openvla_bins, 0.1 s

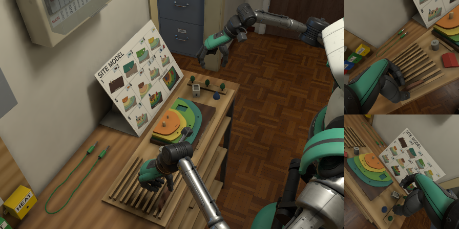R 157 -193 1269, 5 71 70, -100 -3 10, 60, tips 15 9 124, 24 84 126, 6 85 125, -10 40 66, -22 39 60. L -40 216 1034, 17 74 65, 90 16 -42, 15, tips 13 -7 124, 20 -36 108, 5 -39 107, -11 -41 108, -21 -40 97. Base. Camera 973, -4 -71 -70

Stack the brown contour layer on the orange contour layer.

128 128 128 128 128 128 160 128 128 128 128 128 128 128 128 128 128 128 128 128 128 128 128 131 132 128 127 129 40 128 128 128 128 128 128 128 128 128 128 128 128 128 129 127 128 128 128
